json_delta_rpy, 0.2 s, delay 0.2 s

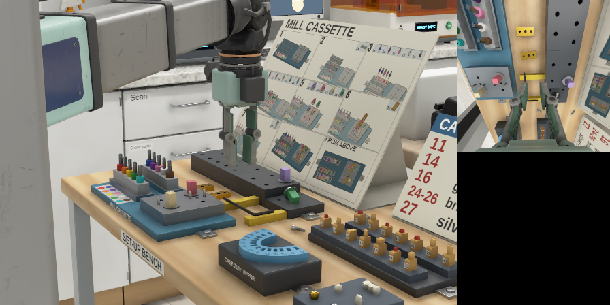R 456 -616 84, 0 0 -100, 0 -100 0, 22. Camera -529 -24 390, 84 -49 -25, -50 -86 -1

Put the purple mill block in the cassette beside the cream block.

{"arm": {"position": {"x": -1.6, "y": -20.6, "z": -11.6}, "grip": 0.24}}
